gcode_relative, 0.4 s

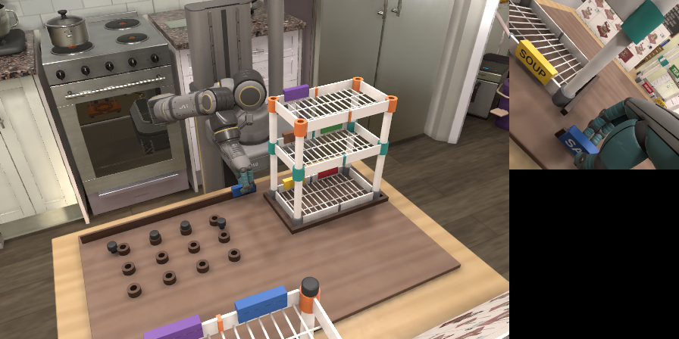R 386 -168 43, 0 0 -100, 100 -2 0, 17, tips 13 23 104, 20 53 105, 6 53 105. Base. Camera 1145 -474 663, -75 33 -57, 43 90 -3

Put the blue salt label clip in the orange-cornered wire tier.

G91 G1 X-0.1 Y-0.2 Z-1.2 A0.0 B0.0 C0.0 S6.8
M100 (thumb) 0.1 3.7 1.1
M100 (index) 0.0 -4.5 0.1
M100 (middle) 0.0 -3.2 -0.3
